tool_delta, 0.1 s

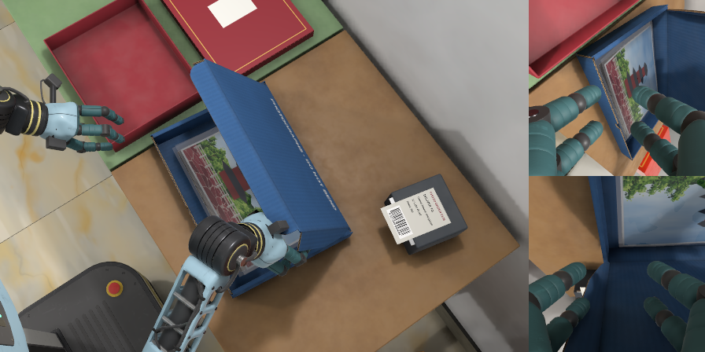R 49 1047 220, 47 85 24, -45 0 89, 51, tips 18 -34 131, 19 34 131, -19 33 131, -19 -34 131. L -277 1072 422, 74 67 8, 66 -75 7, 26, tips 19 21 131, 19 -21 131, -19 -21 131, -19 21 131. Base. Camera 1221, 1 95 30, 100 -1 0

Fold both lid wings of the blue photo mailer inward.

R500500501500500500499t500500500i500500500r500500500 L500500501t500500500i500500500m500500499r500500500 B500509506
